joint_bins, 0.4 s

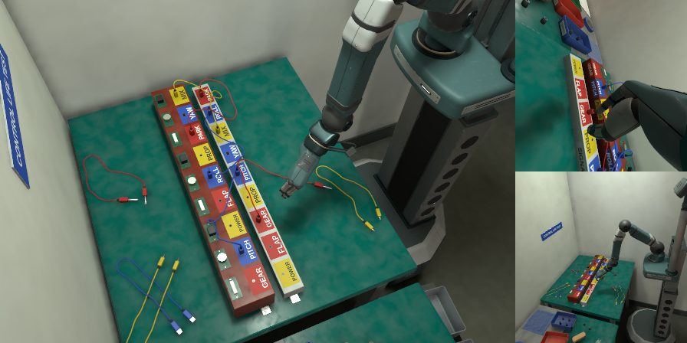R joints -17 47 124 -37 -27, 546 143 135, 27 -20 -94, 79 61 9, 15, tips 15 26 125, 15 67 125, 6 44 74. Torso joints 783. Base. Camera 879 729 1226, -21 -51 -83, -92 38 0

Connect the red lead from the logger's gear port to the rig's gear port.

126 139 170 76 103 39 128 128 128 128 128 128 128 128 128 128 128 128 128
